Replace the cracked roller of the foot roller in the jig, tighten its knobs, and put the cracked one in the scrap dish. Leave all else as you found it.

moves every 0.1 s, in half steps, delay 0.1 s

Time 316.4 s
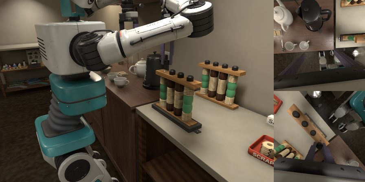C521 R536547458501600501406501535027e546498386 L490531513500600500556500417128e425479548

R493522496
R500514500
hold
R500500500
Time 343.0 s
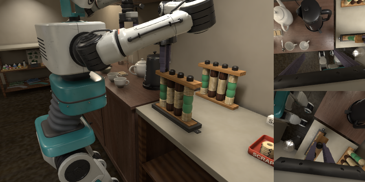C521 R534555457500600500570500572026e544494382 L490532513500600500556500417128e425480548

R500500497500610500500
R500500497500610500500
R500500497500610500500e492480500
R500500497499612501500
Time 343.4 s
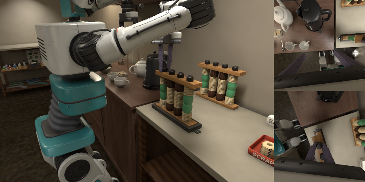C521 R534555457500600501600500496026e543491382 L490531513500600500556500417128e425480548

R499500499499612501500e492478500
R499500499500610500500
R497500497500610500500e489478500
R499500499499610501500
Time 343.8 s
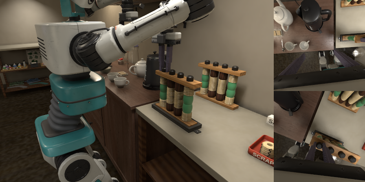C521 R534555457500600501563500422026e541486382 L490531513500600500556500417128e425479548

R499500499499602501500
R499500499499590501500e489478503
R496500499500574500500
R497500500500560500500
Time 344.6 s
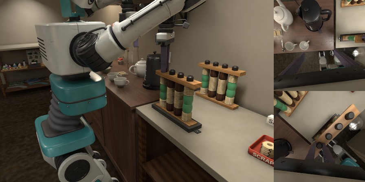C521 R534555457500600500456500410027e538480382 L490531513500600500556500417128e425480548

hold
hold
R501500499500514500500
R501500499500524500500
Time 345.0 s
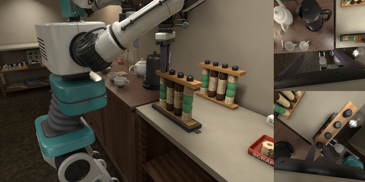C521 R534555457500600500451500413026e538479382 L490531513500600500556500417128e425480548

R500500497500528500500e494490500
R500500497500526500500
R500500497500518500500
hold
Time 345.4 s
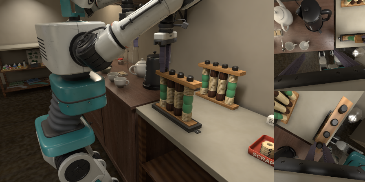C521 R534555457500600500438500422027e537478382 L490531513500600500556500417128e425479548

hold
R500500497500502500516
hold
hold
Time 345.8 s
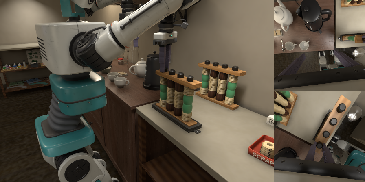C521 R534555457500600501436500423027e537478382 L490531513500600500556500417128e425480548

R501500499
R501498501
R500490500
R500476500
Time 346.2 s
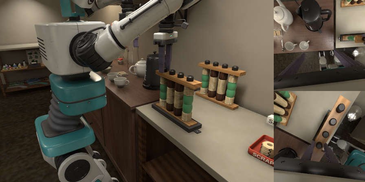C521 R534554457500600500435500424043e537478382 L490531513500600500556500417128e425480548

R500456500
R496442496499500499537
R486444480
R475454460e482482462
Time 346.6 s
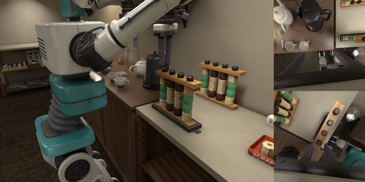C521 R533544456501600500435501424043e535475381 L490531513500600500556500417128e425480548

R463464439e481488440
R455474424e481496426
R456480426e483502430
R461484437e485506442
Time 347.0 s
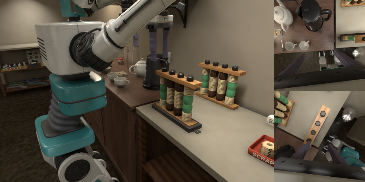C521 R525537442501600501435501424080e531473368 L490531513500600500556500417128e425480548

R472490457e489506463
R485494473e493504479
R495498489
R497500497
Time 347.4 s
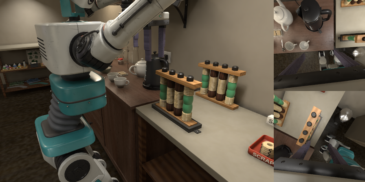C521 R520535433501600500435501424080e528474359 L490531513500600500556500417128e425480548

hold
hold
hold
hold
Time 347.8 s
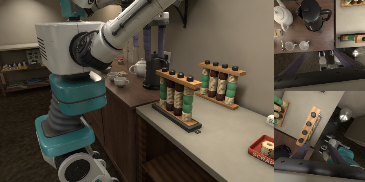C521 R520535433501600500435500424080e528474359 L490531513500600500556500417128e425480548

hold
hold
hold
hold
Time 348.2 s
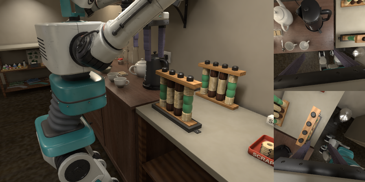C521 R520535433501600500435500424080e528474359 L490531513500600500556500417128e425480548

done
